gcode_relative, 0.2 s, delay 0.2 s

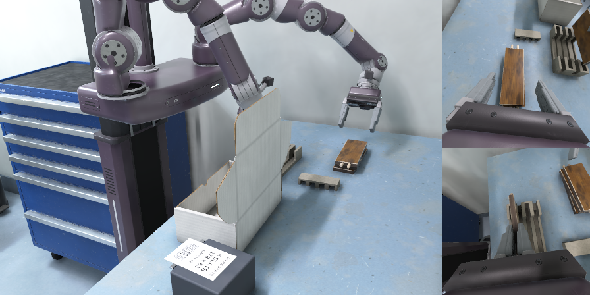R 281 142 118, -9 63 -77, 99 14 0, 11. L 482 356 101, 4 -70 -71, -100 -6 0, 85. Base. Camera 874 -867 571, -55 73 -40, 81 59 -5

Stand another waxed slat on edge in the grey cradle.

T1 G91 G1 X0.0 Y0.0 Z0.0 A0.0 B0.0 C0.0 S0.4
T2 G91 G1 X-0.4 Y0.0 Z0.1
